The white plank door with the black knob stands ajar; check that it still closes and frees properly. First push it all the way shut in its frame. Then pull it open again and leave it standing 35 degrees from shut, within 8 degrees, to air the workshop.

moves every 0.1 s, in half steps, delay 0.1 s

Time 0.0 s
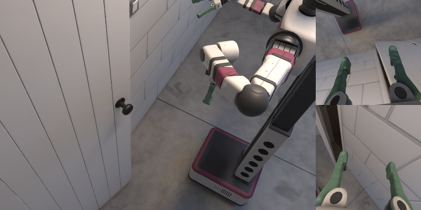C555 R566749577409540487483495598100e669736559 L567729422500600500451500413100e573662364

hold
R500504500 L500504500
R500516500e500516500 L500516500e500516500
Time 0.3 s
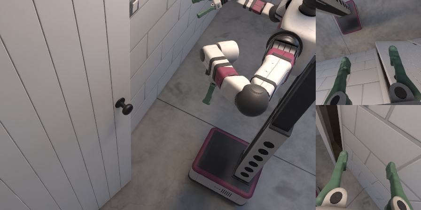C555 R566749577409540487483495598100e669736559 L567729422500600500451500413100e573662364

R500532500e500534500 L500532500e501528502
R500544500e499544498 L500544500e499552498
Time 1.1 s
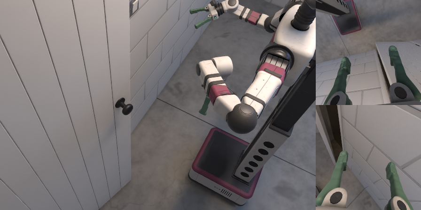C555 R566767576409540486483495598100e668752558 L567748422500600500451500413100e573683363

R500536500e502540504 L500536500e503510505
R499522498e503528505 L500522500e504494507
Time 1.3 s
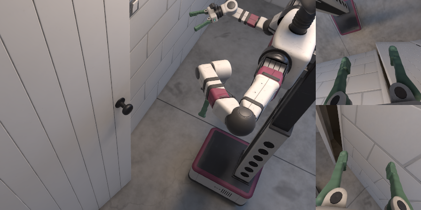C555 R566773577409540487483495598100e669759558 L567753422500600500451500413100e573687364

hold
hold
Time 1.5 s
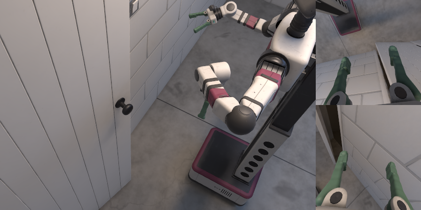C555 R566774577409540487483495598100e669761558 L567754422500600500451500413100e573687364

R502500499 L499500498
hold
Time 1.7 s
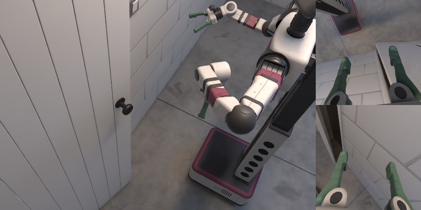C555 R566774577409540487483495598100e669761559 L567754422500600500451500413100e573687364

hold
L499500503500498500500
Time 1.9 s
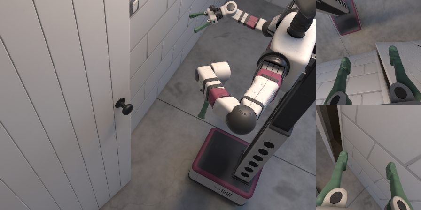C555 R566774576409540487483495598100e669761559 L567754422500600500451500413100e573686364

L494502510506490499500
L484502526515474495500
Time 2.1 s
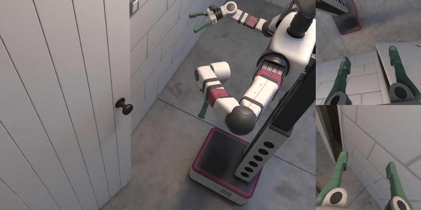C555 R566774577409540487483495598100e669761558 L567754423500600501452501412100e573687364

L468502544527452491500
L447500559540430485500
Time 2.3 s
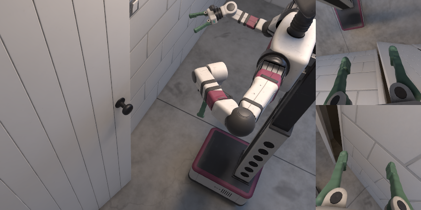C555 R566774577409540486483495598100e669761558 L564754426502600508464508407100e573689364

L423496566548410479500
L400490564554396474500
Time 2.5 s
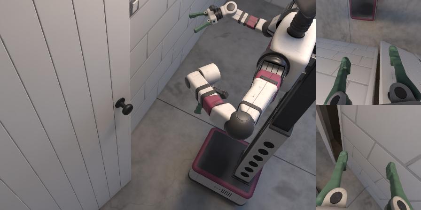C555 R566774577409540486483495598100e669761558 L558754433503597525494525403100e573692363

L375488550560384468500
L353490523562376463500
